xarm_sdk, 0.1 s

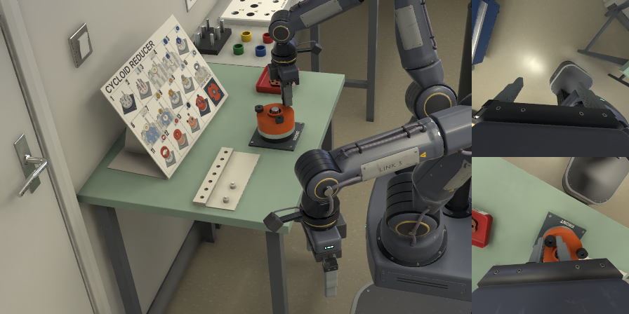R 448 -231 101, 0 0 -100, -50 87 0, 23. L 202 461 200, 0 0 -100, 47 -88 0, 110. Base. Camera -10 1367 1186, 29 -74 -61, -95 -30 -9
right.set_servo_cartesian([447.6, -231.3, 101.0, 180.0, 0.0, -150.1])
right.set_gripper_position(181)
left.set_servo_cartesian([202.0, 460.6, 200.2, 179.8, 0.0, 28.3])
left.set_gripper_position(850)
base.move(0.0, 0.0, 0.0)

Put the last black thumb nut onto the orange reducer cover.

right.set_servo_cartesian([447.4, -230.9, 100.4, 180.0, -0.1, -150.3])
right.set_gripper_position(297)
left.set_servo_cartesian([202.2, 460.6, 200.1, 179.8, 0.0, 28.3])
base.move(0.1, -0.1, 0.0)
